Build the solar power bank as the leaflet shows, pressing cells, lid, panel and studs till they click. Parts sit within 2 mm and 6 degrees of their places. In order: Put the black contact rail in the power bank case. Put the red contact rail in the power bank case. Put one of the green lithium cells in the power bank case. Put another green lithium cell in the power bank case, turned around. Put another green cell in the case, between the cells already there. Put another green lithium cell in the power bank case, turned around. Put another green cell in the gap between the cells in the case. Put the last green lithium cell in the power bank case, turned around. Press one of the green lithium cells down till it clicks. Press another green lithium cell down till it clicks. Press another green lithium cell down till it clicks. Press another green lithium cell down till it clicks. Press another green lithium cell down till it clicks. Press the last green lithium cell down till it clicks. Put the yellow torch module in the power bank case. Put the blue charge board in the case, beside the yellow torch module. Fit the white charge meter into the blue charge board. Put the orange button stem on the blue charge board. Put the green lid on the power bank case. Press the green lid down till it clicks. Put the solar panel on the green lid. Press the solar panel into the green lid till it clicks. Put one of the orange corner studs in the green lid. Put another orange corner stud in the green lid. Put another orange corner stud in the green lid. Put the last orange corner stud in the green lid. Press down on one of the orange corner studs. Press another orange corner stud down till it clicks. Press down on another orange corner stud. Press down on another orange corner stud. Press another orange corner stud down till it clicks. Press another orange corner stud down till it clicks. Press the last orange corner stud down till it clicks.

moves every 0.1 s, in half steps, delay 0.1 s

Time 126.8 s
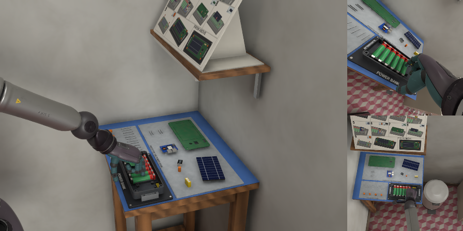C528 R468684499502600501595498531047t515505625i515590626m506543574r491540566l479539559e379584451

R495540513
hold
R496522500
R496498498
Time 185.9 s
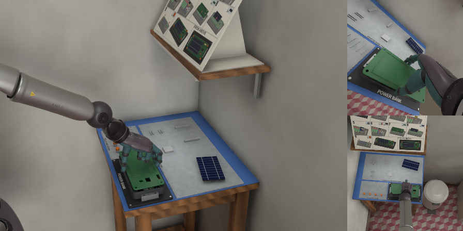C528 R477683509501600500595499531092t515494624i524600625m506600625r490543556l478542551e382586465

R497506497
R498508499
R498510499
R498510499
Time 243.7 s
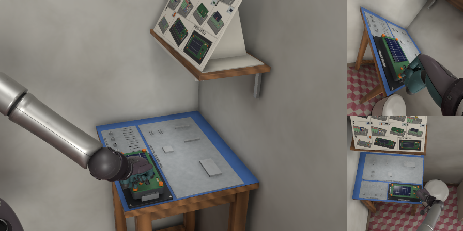C528 R475682481510598519544478587000t521544580i517547624m506544574r490540566l478539560e392585455

Ri500502501
Ri499502501
hold
hold
R497502501
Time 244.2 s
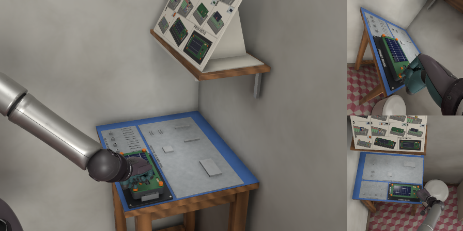C528 R475682481510597520544477587000t521544580i517548624m506544574r490540566l478539560e392585455

R499472502i499503501
R500442511494500504500
R503416525490500504500i500501500
R503412551479500509500i500498500
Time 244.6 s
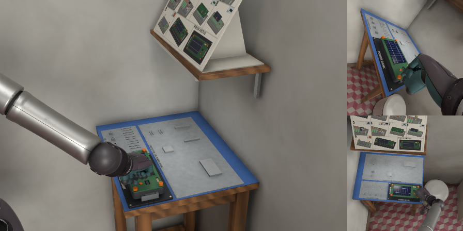C528 R475675482508598517544481588000t521544580i517550625m506544574r490540566l478539560e387585453

R505424571471500512500
R507442572473500513500
R507460557478500510500
R504478532
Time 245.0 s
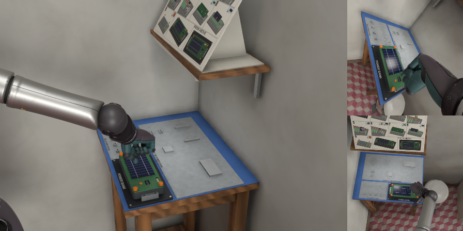C528 R476665491502600504545496589000t521544580i517547624m506544574r490540566l478539560e384584453

R500490515
hold
hold
hold
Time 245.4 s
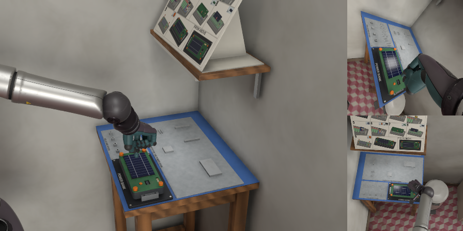C528 R476663494500600500545500589000t521544580i517547624m506544574r490540566l478539560e384584454

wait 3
R498500499
hold
hold
Rt500501502i499504501m500500501
Rt499498518i498518504m500501512r500499505l500500501
Rt497481538i499537504m499510532r499501524l501498514
Rt496458540i502549501m498538546r498527550l499510538
Rt496449523i503538498m498558536r498555549l495543545
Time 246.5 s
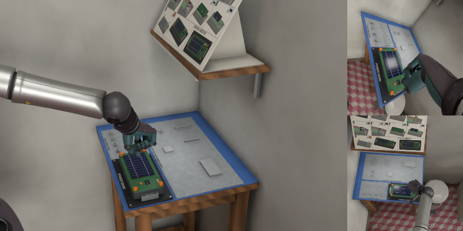C528 R476663495500600500545500589000t519541601i516563628m505545590r490538575l478537564e384584454

Rt498465505i502526495m499550516r499563526l494565525
Rt499482497i503512496r500534505l496549504
Ri503506498r500517497l499525493
Rl500509496
